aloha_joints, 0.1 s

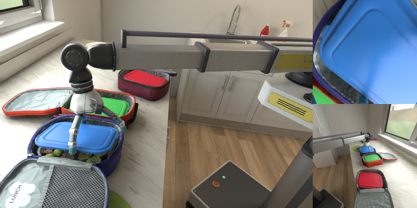R joints -68 246 255 14 -99 10, 341 858 97, -28 -5 -96, 50 85 -19, 142, tips 0 -91 139, 87 46 135, -89 47 134. Torso joints 753. Camera -129 1070 554, 60 -59 -54, -64 -76 12
[-1.179, 0.246, 0.255, 0.241, -1.722, 0.182, 1.00, 0.000, -0.091, 0.139, 0.087, 0.046, 0.135, -0.089, 0.047, 0.134, 0.753]

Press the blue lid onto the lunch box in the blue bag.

[-1.181, 0.242, 0.251, 0.234, -1.687, 0.175, 1.00, 0.000, -0.091, 0.139, 0.076, 0.044, 0.141, -0.077, 0.044, 0.141, 0.754]
